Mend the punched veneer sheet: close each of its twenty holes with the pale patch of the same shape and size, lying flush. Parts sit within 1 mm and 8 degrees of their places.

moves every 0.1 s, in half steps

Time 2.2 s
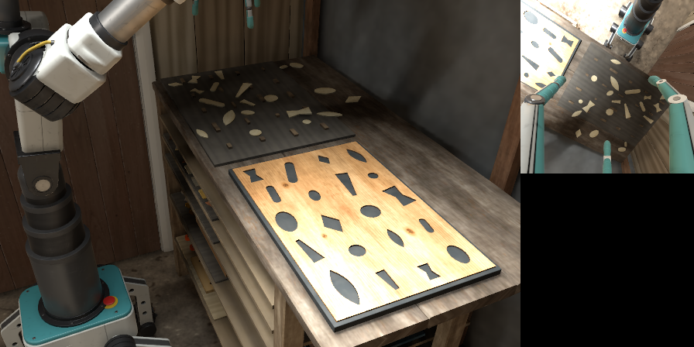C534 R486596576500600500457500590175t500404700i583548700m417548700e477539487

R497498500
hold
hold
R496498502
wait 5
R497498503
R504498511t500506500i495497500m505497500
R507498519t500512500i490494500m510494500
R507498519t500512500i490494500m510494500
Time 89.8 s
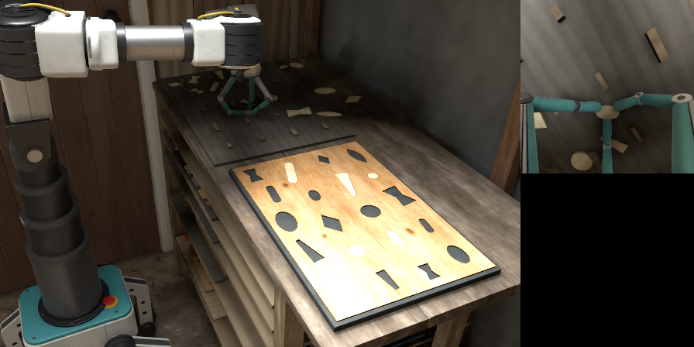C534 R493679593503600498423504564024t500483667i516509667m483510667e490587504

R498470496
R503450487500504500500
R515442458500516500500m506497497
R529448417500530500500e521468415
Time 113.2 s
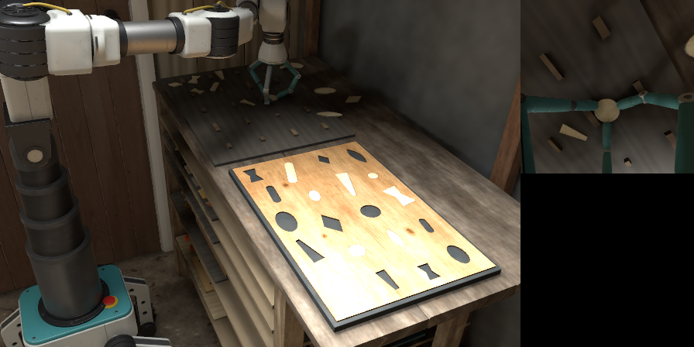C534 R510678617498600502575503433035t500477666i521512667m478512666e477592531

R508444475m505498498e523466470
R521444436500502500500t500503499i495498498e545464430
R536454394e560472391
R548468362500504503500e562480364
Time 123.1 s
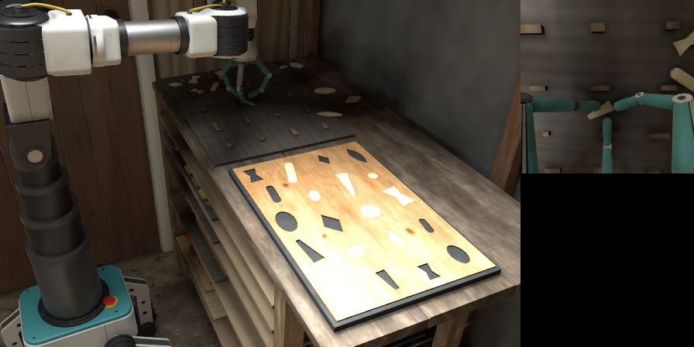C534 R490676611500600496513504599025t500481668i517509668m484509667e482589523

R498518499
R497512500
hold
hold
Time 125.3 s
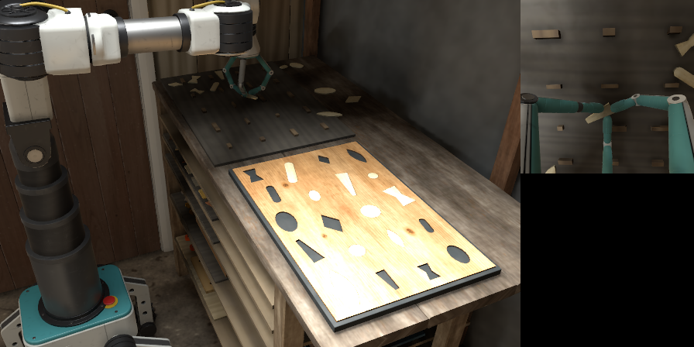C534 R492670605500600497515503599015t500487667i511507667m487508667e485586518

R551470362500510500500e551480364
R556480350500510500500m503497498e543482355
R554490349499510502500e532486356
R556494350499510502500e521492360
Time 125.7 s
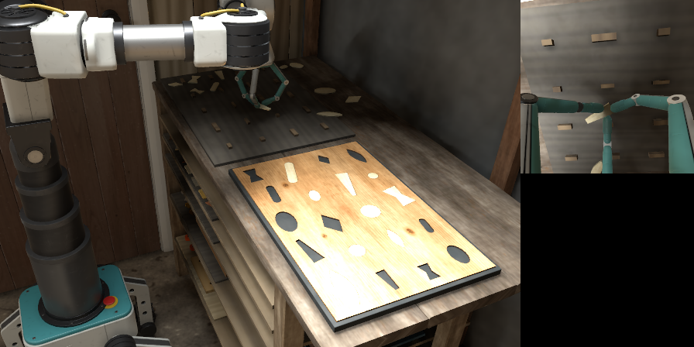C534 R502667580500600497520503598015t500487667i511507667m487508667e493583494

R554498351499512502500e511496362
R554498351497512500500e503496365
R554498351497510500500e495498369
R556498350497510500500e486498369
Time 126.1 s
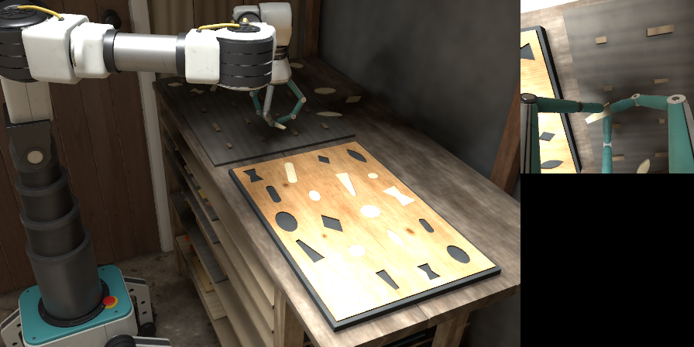C534 R512667554499600497527503596015t500487667i511507667m487508667e494582469

R556498350499510502500e478498370
R554498349499510502500e471496374
R553498350500510500500e468498385
R556498350498510499500e462498391
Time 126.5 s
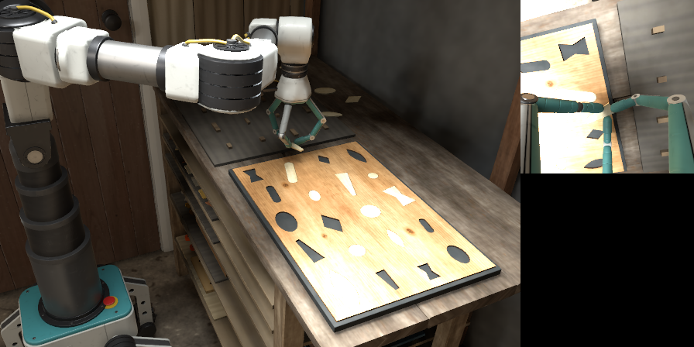C534 R522667527499600497533503595015t500487667i511507667m487508667e489581447

R554496351498510499500e459498398
R556496350498512499500e458498408
R554496351497512500500
R556498350497512500500
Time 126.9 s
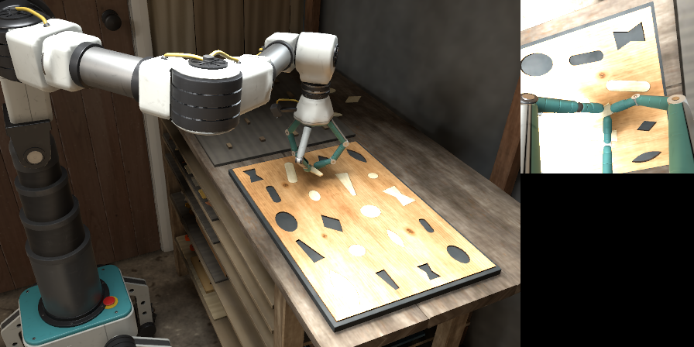C534 R531667501498600497539503592015t500487667i511507667m487508667e482581430

R556496350500510500500
R554496349500510500500
R554496349498510499500e461498448
R554498351498510499500e466496457
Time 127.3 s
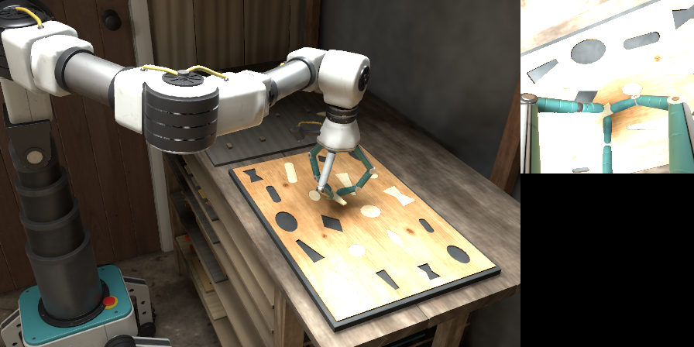C534 R542667475498600497544503590015t500487667i511507667m487508667e474581419

R554498351498510499500e473496466
R554498351498510499500e480502475
R556498350498510499500e487504484
R555498354498508499500e495506493
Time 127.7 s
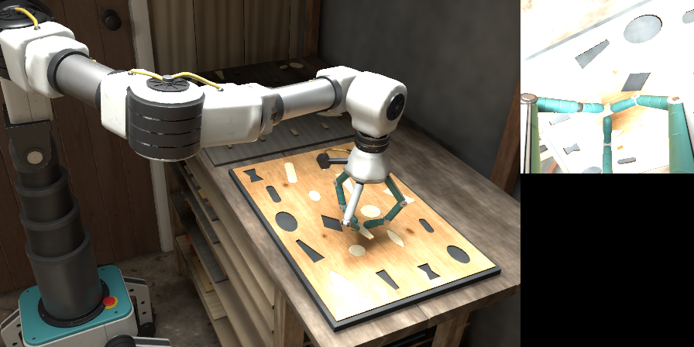C534 R552667449498600497550503587015t500487667i511507667m487508667e470581413

R547502366e502504501
R539506391
R527512423498502499500
R515520455
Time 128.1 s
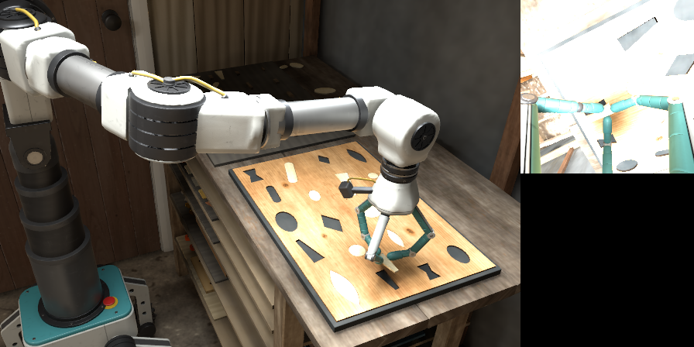C534 R558669431498600498551503586015t500487667i511507667m487508667e470581413

R504520480i499500499m503496498
R498516493
hold
R497502500498500499500
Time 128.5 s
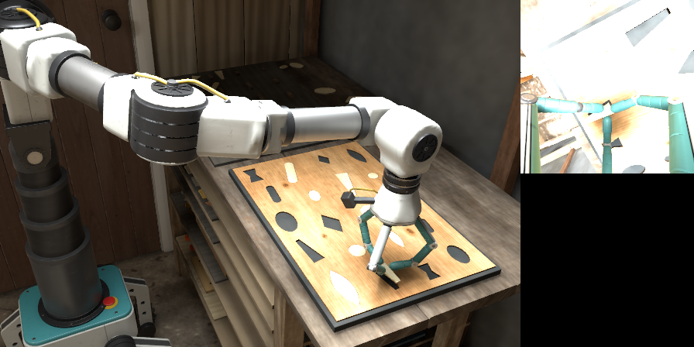C534 R559672429498600497551503586015t500487667i511507667m487507667e470582414

hold
hold
R496496502
hold
Rm504496497
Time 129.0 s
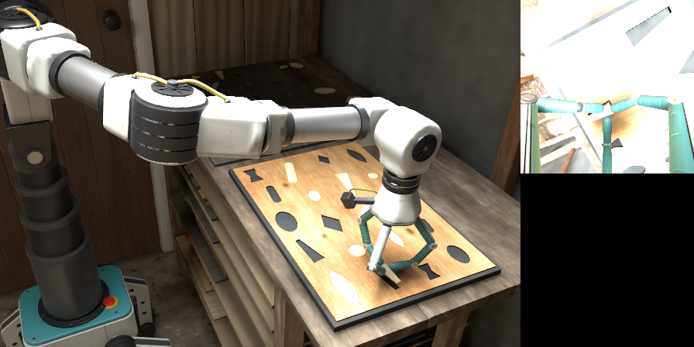C534 R559673429498600497551504586015t500487667i511507667m487507667e470582414

hold
hold
Rt500503498
hold
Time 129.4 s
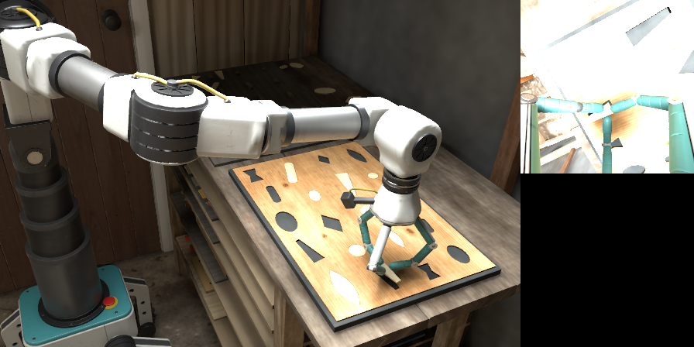C534 R559673429498600497551504586015t500486667i511507667m488507667e470582414

R496496502i499499499m504495497
hold
hold
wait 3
R497502503500502500500
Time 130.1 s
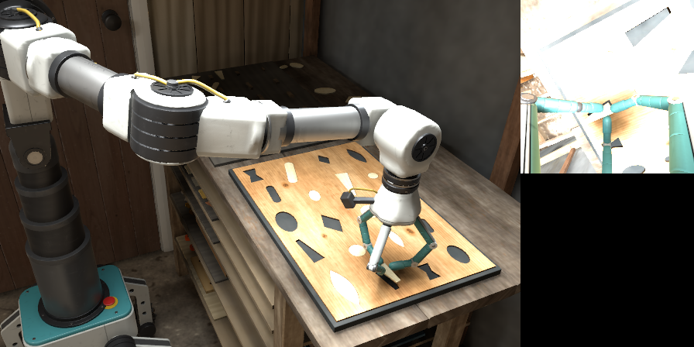C534 R559672429498600497551504586015t500486667i511507667m487507667e470582414

R499510502500504500500
R499514502
R499514502
R496508502
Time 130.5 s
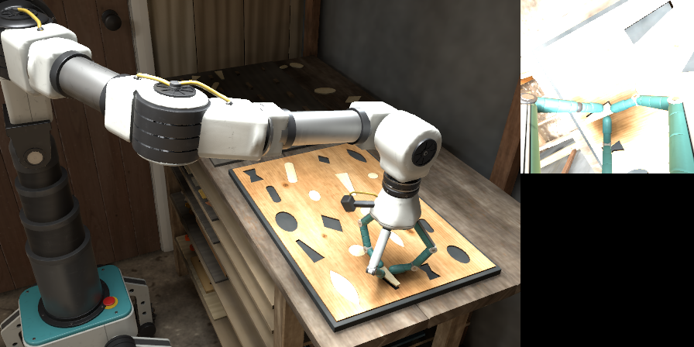C534 R559675429498600497553504585015t500486667i511507667m487507667e471583415

R496504502
R496500502
hold
hold
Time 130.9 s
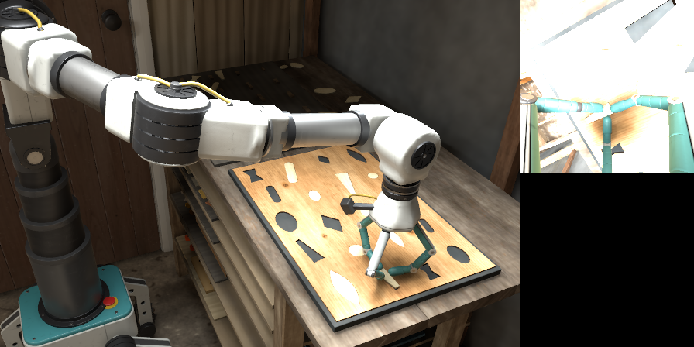C534 R559676429498600497553504585015t500486667i511507667m487507667e471583415

Rm503497499
Rt500501500m501499500
Rt500499500i501500500m499500500
Rt500498500i501501500m499501500
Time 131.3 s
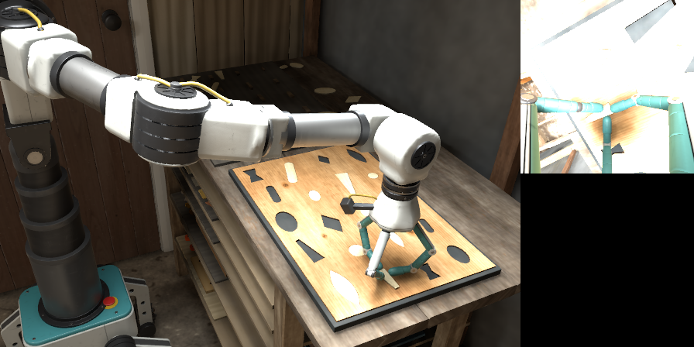C534 R559676429498600497553504585015t500486667i511506667m487507667e471583415

Rt500497500i502502500m498501500
Ri503502500
Rm499501500
R496494502i502501501
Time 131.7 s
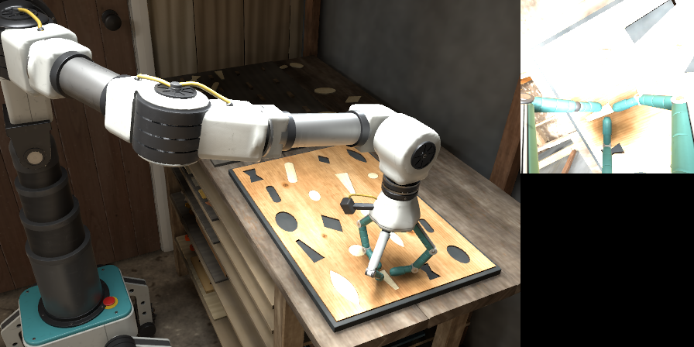C534 R559676429498600497553504585021t500483667i514509667m485508667e471583415

Ri501500501
hold
hold
hold
R497486500
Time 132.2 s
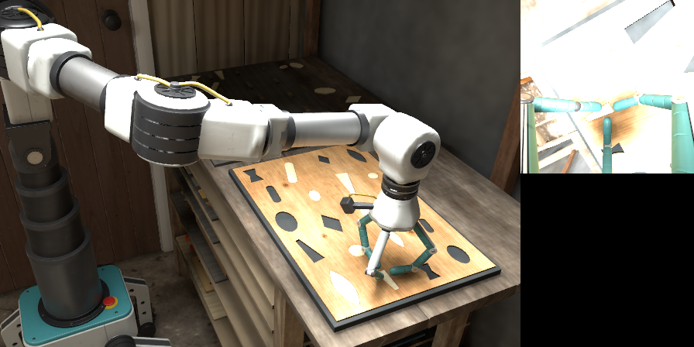C534 R559676429498600497553504585021t500483667i515509668m485509667e471583414

R497474503
R496456510
R494444522500498500500
R491444559500490500500
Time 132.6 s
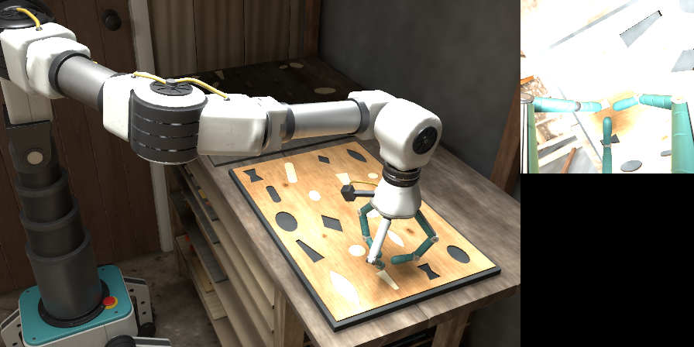C534 R559669432498600497552504585021t500483667i515509668m485509667e470582414

R490452591500484500500
R487470610500480500500e517488523
R488484603500482500500
R489494580500486500500
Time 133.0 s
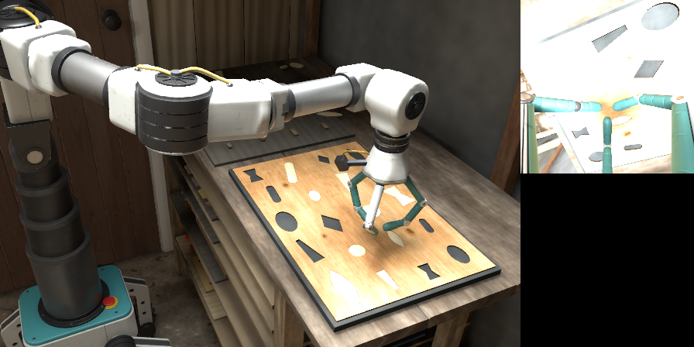C534 R558664449499600497543504590021t500483667i515509668m485509667e472580416

R491498559500490500500
R494500537
R495500524
hold
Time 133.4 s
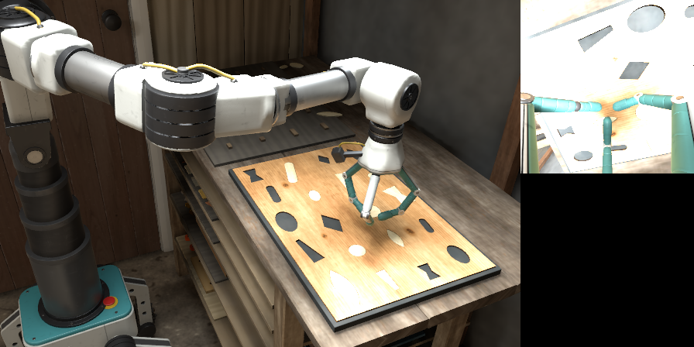C534 R557665455499600496540504592021t500483667i515509668m485509667e474580419

hold
hold
B500500501
B502504508
B505511521
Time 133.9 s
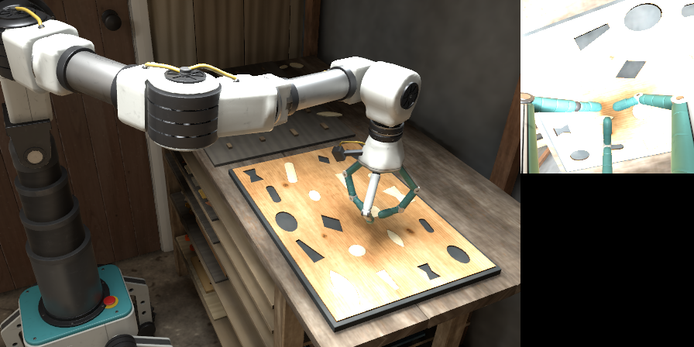C534 R558665458499600497539503592021t500483667i515509668m485509667e475580420

B508520536
B510528549
B512535561
B514539570
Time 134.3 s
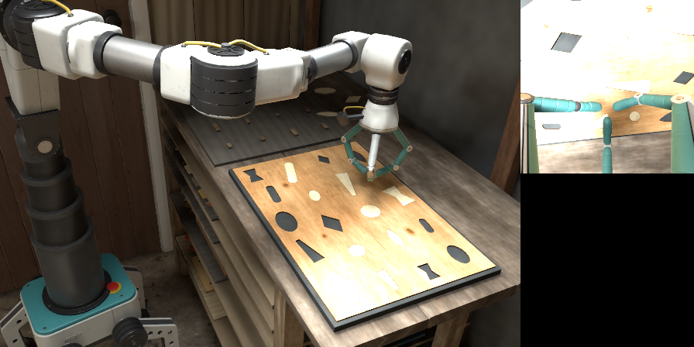C534 R563665501499600497524503597021t500483667i515509668m485509667e486580446

B515541575
B515541575
B515539573
B514536568
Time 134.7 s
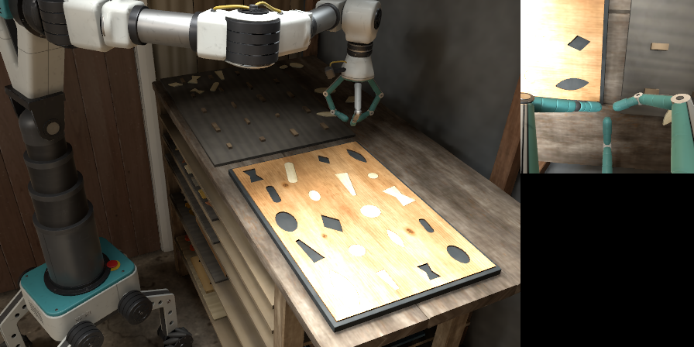C534 R560664561500600496503504600021t500483667i515509668m485509667e496580490

B512531559
B509525546
B506517532
B503508517
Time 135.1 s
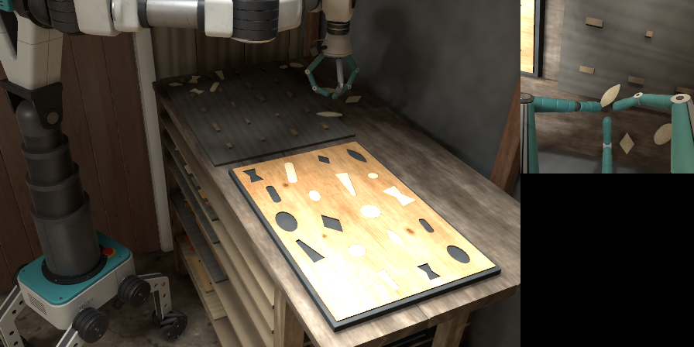C534 R552664594501600496491504600021t500483667i515509668m485509667e498580520

hold
hold
hold
hold
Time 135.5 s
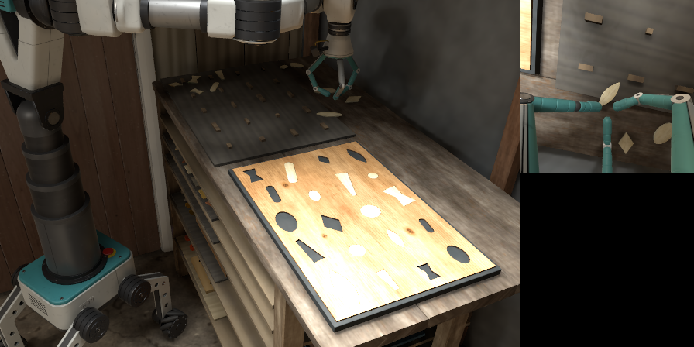C534 R554665593500600496491504600021t500483667i515509668m485509667e498580522

hold
hold
hold
hold
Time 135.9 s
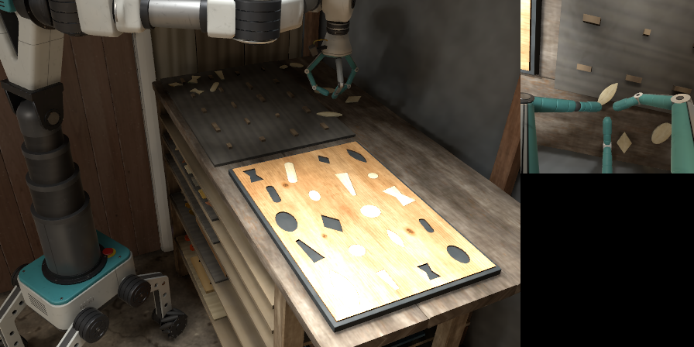C534 R553665594501600496491504600021t500483667i515509668m485509667e498580522

hold
R497490500t500496500i503502500m496502500
R496482499t500490500i508505500m491505500
R493480496500506500500
R488490492500512500500
